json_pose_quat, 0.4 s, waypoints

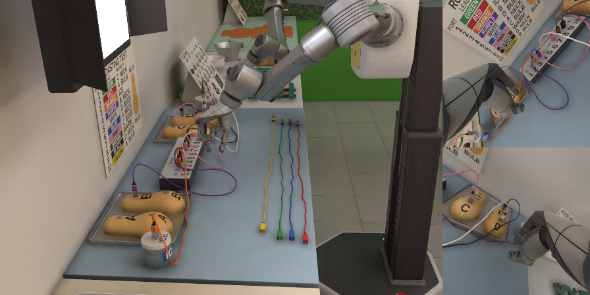R 569 -177 135, 7 -6 -100, 97 -21 8, 12, tips 15 31 134, 16 71 135, 7 47 80, -11 43 71. L 578 459 168, -4 16 -99, -98 20 7, 12, tips 15 -31 134, 16 -70 136, 7 -47 81, -11 -43 71. Base. Camera 372 1857 801, 12 -90 -41, -99 -11 -5
{"right": {"position": [0.569, -0.177, 0.135], "rotation": [0.046, 0.777, 0.628, 0.009], "gripper": 0.012, "thumb": [0.015, 0.031, 0.134], "index": [0.016, 0.071, 0.135], "middle": [0.007, 0.047, 0.080], "ring": [-0.011, 0.043, 0.071]}, "left": {"position": [0.578, 0.459, 0.168], "rotation": [0.034, -0.628, 0.774, 0.074], "gripper": 0.012, "thumb": [0.015, -0.031, 0.134], "index": [0.016, -0.070, 0.136], "middle": [0.007, -0.047, 0.081], "ring": [-0.011, -0.043, 0.071]}, "base": [0.000, 0.000, 0.000]}

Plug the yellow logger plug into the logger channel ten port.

{"right": {"position": [0.502, -0.178, 0.115], "rotation": [0.172, 0.731, 0.645, -0.141], "thumb": [0.015, 0.031, 0.135], "index": [0.016, 0.070, 0.135]}, "left": {"position": [0.500, 0.545, 0.147], "rotation": [0.192, -0.639, 0.714, 0.214], "thumb": [0.015, -0.030, 0.135], "index": [0.016, -0.071, 0.136], "middle": [0.006, -0.047, 0.081]}}
